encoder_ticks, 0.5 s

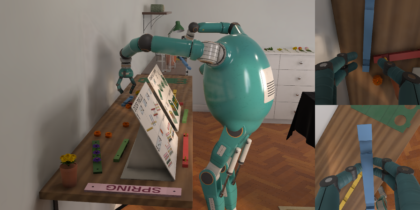R joints 99 85 -72 114 -97 78 -8, 517 -295 243, 43 -5 -90, -43 -89 -16, 16, tips 0 -17 145, 12 16 146, -12 16 145. L joints 103 51 -101 67 -71 70 -122, 593 233 81, 1 0 -100, -91 -42 -1, 39, tips 0 29 146, 12 -27 147, -12 -27 147. Torso joints 468. Base. Camera -766 1877 582, 54 -80 -27, -82 -57 1
3170,3011,1226,3348,947,2934,1962,16,0,-17,145,12,16,146,-12,16,145,3219,2627,895,2814,1242,2849,659,39,0,29,146,12,-27,147,-12,-27,147,468,0,0,2048

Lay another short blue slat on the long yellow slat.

3170,3010,1226,3348,947,2934,1961,1,0,1,137,12,0,139,-12,0,139,3203,2618,896,2802,1238,2838,654,39,0,29,145,12,-28,147,-12,-28,147,468,0,0,2048
